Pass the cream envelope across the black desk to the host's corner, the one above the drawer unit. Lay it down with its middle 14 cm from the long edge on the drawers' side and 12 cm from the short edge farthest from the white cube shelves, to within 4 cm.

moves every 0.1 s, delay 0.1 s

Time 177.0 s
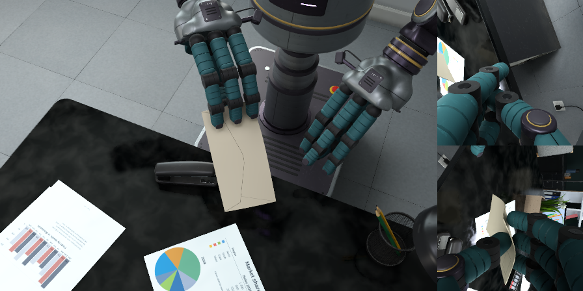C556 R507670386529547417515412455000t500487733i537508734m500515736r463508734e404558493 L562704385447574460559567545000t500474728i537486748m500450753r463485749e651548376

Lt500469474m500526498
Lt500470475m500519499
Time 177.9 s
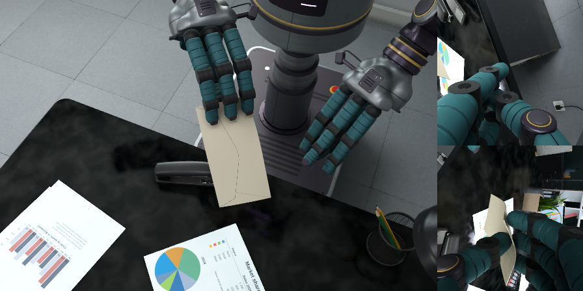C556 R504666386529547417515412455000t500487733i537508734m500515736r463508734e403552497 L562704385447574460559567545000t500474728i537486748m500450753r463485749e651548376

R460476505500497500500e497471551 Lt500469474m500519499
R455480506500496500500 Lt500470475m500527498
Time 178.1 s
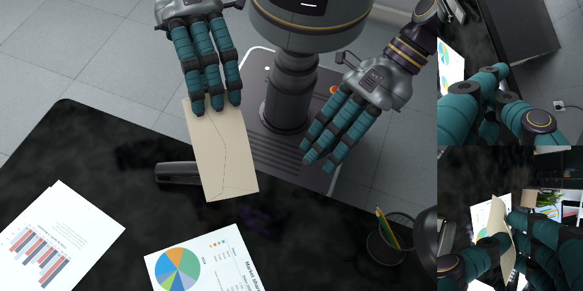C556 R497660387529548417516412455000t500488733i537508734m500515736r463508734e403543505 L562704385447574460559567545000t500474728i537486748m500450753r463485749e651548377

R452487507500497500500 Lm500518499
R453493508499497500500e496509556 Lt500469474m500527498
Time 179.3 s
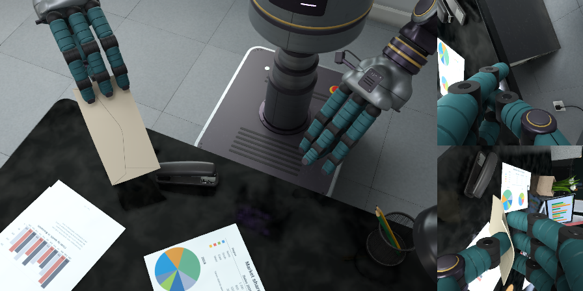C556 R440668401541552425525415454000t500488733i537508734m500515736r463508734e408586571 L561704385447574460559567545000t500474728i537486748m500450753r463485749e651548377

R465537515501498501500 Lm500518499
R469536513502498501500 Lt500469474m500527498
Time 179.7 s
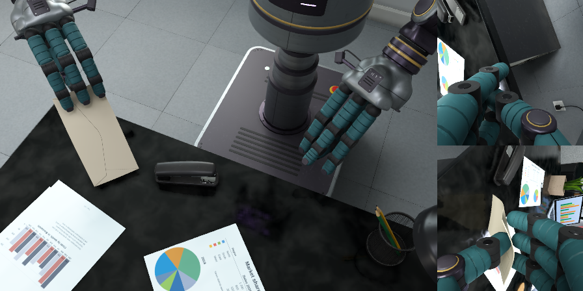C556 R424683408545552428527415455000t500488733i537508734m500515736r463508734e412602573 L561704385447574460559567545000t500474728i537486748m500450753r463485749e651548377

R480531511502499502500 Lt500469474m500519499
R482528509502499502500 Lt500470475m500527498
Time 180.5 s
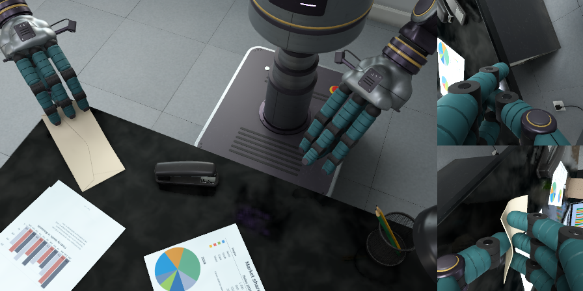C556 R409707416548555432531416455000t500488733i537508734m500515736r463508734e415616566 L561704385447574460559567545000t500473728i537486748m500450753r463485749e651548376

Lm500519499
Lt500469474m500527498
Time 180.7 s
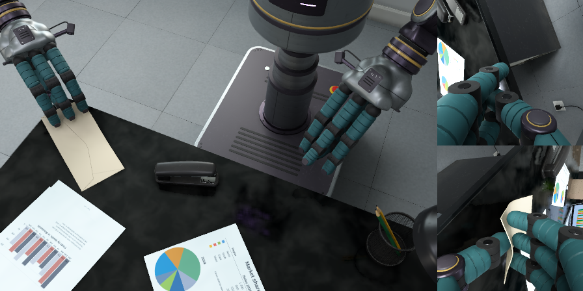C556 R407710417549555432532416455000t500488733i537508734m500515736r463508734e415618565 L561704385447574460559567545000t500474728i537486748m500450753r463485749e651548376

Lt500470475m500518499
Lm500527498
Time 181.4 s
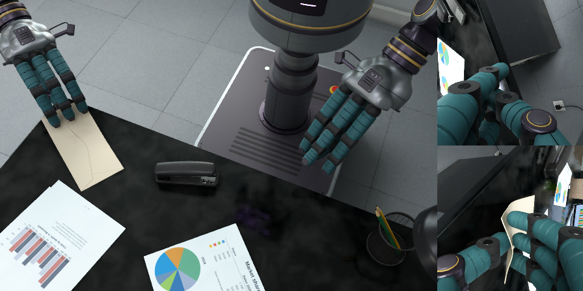C556 R407710417548556432532417455000t500487733i537509734m500515736r463510734e415617565 L561704385447574460559567545000t500473728i537486748m500450753r463485749e651548376

R501495501i500520499m500524499r500527500 Lm500527498
R500496502t500481500i500519500m500518500r500519500 Lt500469474m500518499
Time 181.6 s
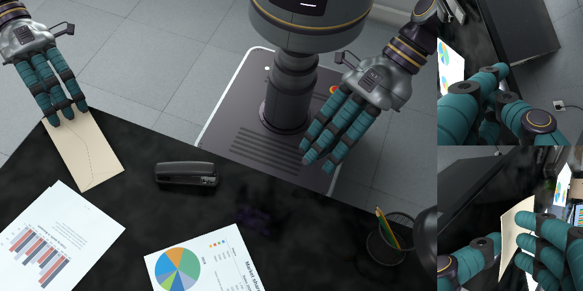C556 R407709417548556432532417455030t500469732i537529734m500528734r463527734e415616565 L561704385447574460559567545000t500473728i537486748m500450753r463485749e651548376

R499495503t500489500 Lt500470475m500527498
R491493515 Lm500519499
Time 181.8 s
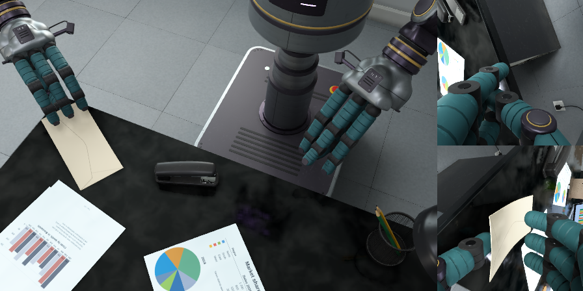C556 R407708417548556432532417454053t500459732i537538734m500540735r463540735e415616566 L561704385447574460559567545000t500473728i537486748m500450753r463485749e651548376

R482491528m500501500 Lt500469474m500527498
R480484535e504491519 Lt500470475m500518499
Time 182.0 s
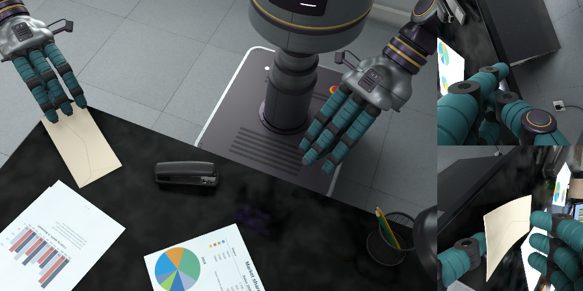C556 R405708420548556432532417454058t500456732i537542735m500542735r463542735e415615567 L561704385447574460559567545000t500473728i537486748m500450753r463485749e651548376

R487475533e504488521 Lm500527498
R495467528e503481523 Lt500469474m500519499
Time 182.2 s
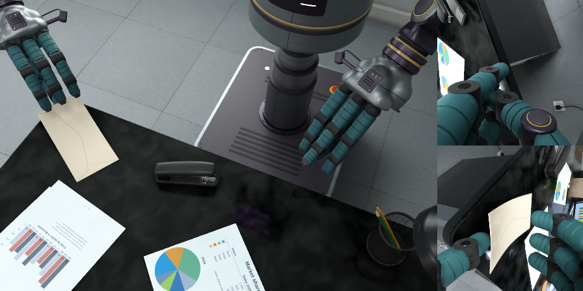C556 R401705427548556432532417454059t500455732i537543735m500543735r463542735e416613572 L561704385447574460559567545000t500473728i537486748m500450753r463485749e651548377

R502464524e502478522 Lt500470475m500527498
R505465520e503480520 Lm500518499
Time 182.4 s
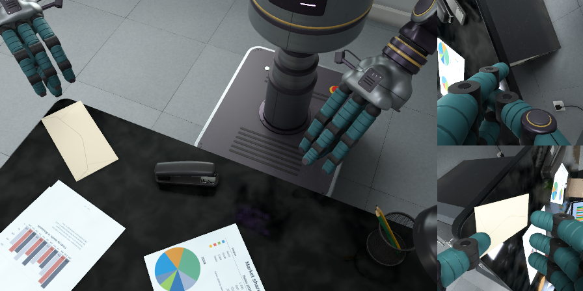C556 R399697434547556432532417454060t500455732i537543735m500543735r463542735e417606580 L561704385447574459559567545000t500473728i537486748m500450753r463485749e651548377

R507468518e503483517 Lt500469474m500527498
R507472515e503486514 Lt500471475m500519499
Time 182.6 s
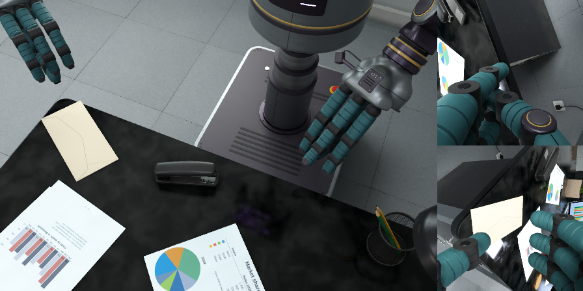C556 R400692438547557432533418454060t500455732i537543735m500543735r463542735e418603583 L562704385447574460559567545000t500473728i537486748m500450753r463485749e651548377

R507476512e503489511 Lt500470475m500527498
R505483506e501495504 Lt500469474m500518499
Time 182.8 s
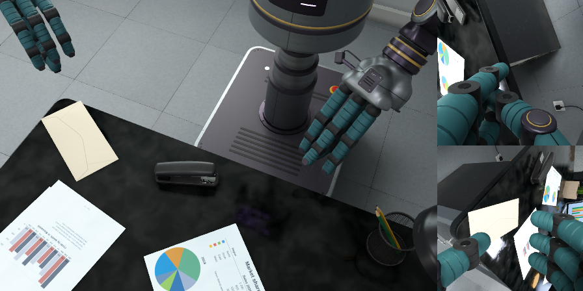C556 R401686441547557432533418454060t500455732i537543735m500543735r463542735e419599587 L561704385447574460559567545000t500473728i537486748m500450753r463485749e651548377

Re499500498 Lt500471475m500527498
R502498500 Lt500470475m500519499
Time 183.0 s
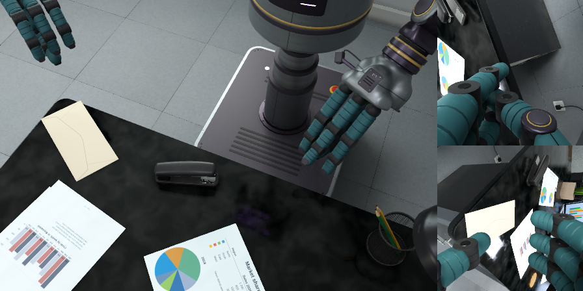C556 R402682443547557432533418454060t500455732i537543735m500543735r463542735e419597589 L561704385447574460559567545000t500473728i537486748m500450753r463485749e651548376

Lt500469474m500527498
Lt500471475m500519499
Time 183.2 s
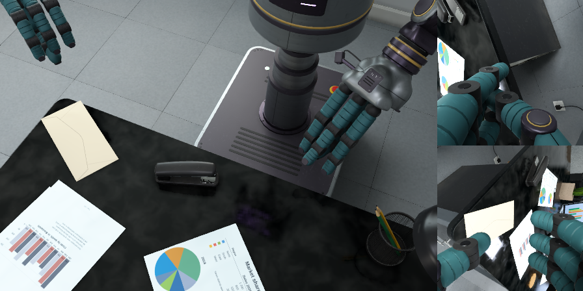C556 R402682443548556432532417454060t500455732i537543735m500543735r463542735e419597589 L561704385447574460559567545000t500473728i537486748m500450753r463485749e651548376

R501498501 Lt500470475m500527498
Lt500470474m500519499
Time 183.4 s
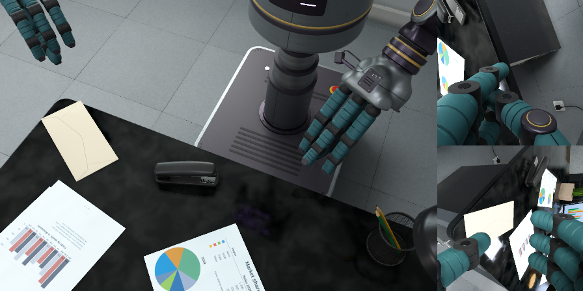C556 R402682443548556432532417454060t500455732i537543735m500543735r463542735e419597589 L561704385447574460559567545000t500473728i537486748m500450753r463485749e651548376

R502497501 Lt500471475m500527498
Lm500519499
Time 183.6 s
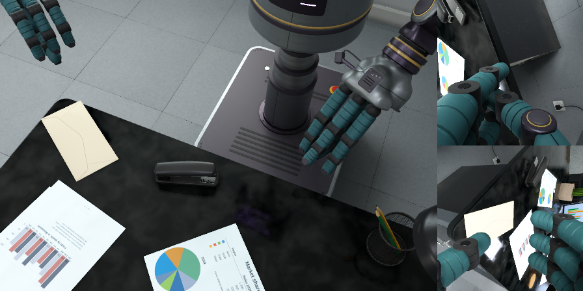C556 R402682443548556432532417454060t500455732i537543735m500543735r463542735e419597589 L561704385447574460559567545000t500473728i537486748m500450753r463485749e651548376

Lt500470474m500527498
Lt500471476m500519499
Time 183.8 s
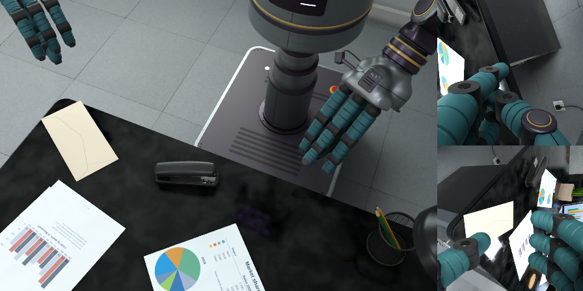C556 R402682443548556432532417455060t500455732i537543735m500543735r463542735e419597589 L561704385447574460559567545000t500473728i537486748m500450753r463485749e651548376

Lm500527498
Lt500470475m500518499
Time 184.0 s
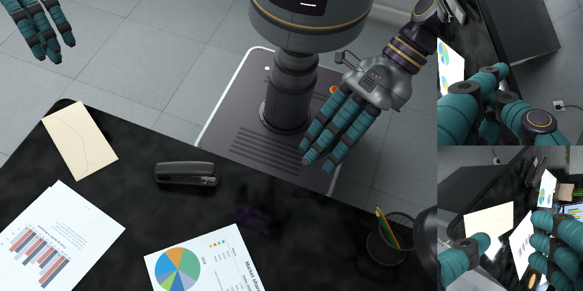C556 R402682443548556432532417454060t500455732i537543735m500543735r463542735e419597589 L561704385447574460559567545000t500473728i537486748m500450753r463485749e651548376

Lt500471476m500527498
Lm500518499
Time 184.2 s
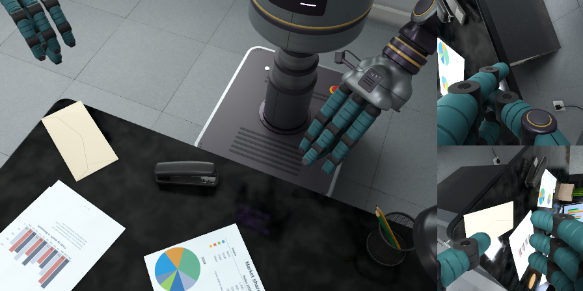C556 R402682443548556432532417455060t500455732i537543735m500543735r463542735e419597589 L561704385447574460559567545000t500473728i537486748m500450753r463485749e651548376

Lt500470475m500527498
Lt500471476m500518499
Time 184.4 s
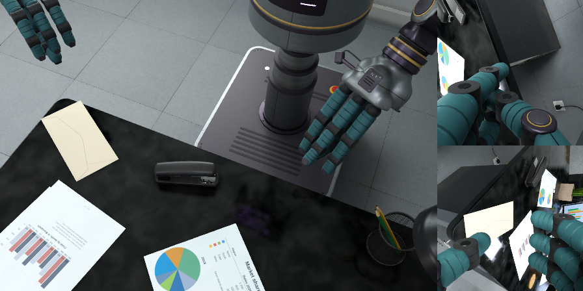C556 R402682443548556432532417455060t500455732i537543735m500543735r463542735e419597589 L561704385447574460559567545000t500473728i537486748m500450753r463485749e651548376

Lm500527498
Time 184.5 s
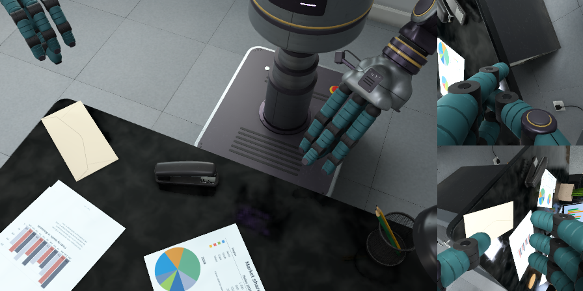C556 R402682443548556432532417455060t500455732i537543735m500543735r463542735e419597589 L561704385447574460559567545000t500473728i537486748m500450753r463485749e651548376

Lt500470475m500518499
Lt500471476m500527498
Lt500471477m500518499
Lt500470476m500527498
Lt500471477m500518499
Lt500471476m500531497
Lt500470475m500518499
Lt500471476m500533497
Lm500519499
Lt500470476m500527498
Lt500472478m500518499
Lm500527497
Lt500471477m500518498
Lt500472478m500527497
Lt500471478m500519499
Lt500470477m500527498
Lt500472478m500519499
Lt500472477m500527498
Lt500471476m500519499
Lt500472477m500527499
Lt500471476m500519499
Lt500473477m500527498
Lt500474477
Lt500476479
done
